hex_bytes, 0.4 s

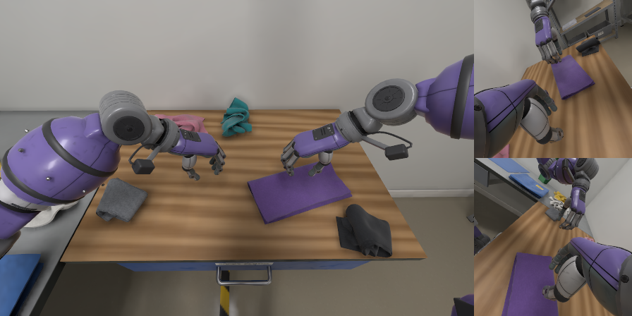R 162 383 279, 0 100 0, -99 0 13, 34, tips 15 22 124, 21 71 125, 4 71 125, -12 72 122. L -77 384 275, 1 100 0, -90 0 -43, 35, tips 15 -22 124, 21 -72 125, 4 -71 126, -12 -72 122. Base. Head 0 50. Camera 1300, 0 77 64, 100 0 0

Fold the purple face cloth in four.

913A5789F8A97EA588A408008008008008008008008008008008008006C897F7DC7EA7F777CA2F800800800800800800800800800800800800800800800800800
